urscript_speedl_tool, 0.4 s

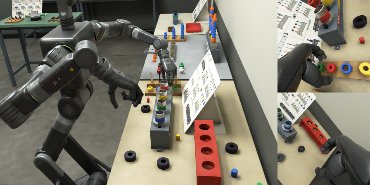R -77 491 868, 0 100 0, 98 0 21, 48, tips 15 15 124, 24 78 125, 6 79 126, -10 41 66, -21 39 60. L 115 752 1559, 0 100 0, -36 0 93, 52, tips 15 -14 124, 24 -80 125, 7 -81 125, -10 -40 66, -21 -39 60. Base. Camera 832, -3 46 89, 100 7 0

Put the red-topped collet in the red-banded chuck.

speedl(in_tool([0.000, 0.000, 0.000, 0.00, 0.00, 0.00]), a=5) # right
rq_move(127) # right
set_thumb([0.000, 0.000, 0.000]) # right
set_index([0.000, 0.000, 0.000]) # right
set_middle([0.000, 0.000, 0.000]) # right
set_ring([0.000, 0.000, 0.000]) # right
set_little([0.000, 0.000, 0.000]) # right
speedl(in_tool([0.001, -0.009, 0.090, 0.00, 0.00, 0.00]), a=5) # left
rq_move(198) # left
set_thumb([0.000, -0.041, 0.000]) # left
set_index([0.000, 0.041, 0.000]) # left
set_middle([0.000, 0.043, 0.000]) # left
set_ring([0.000, 0.000, 0.000]) # left
set_little([0.000, 0.000, 0.000]) # left
set_base([0.000, 0.000, 0.000])
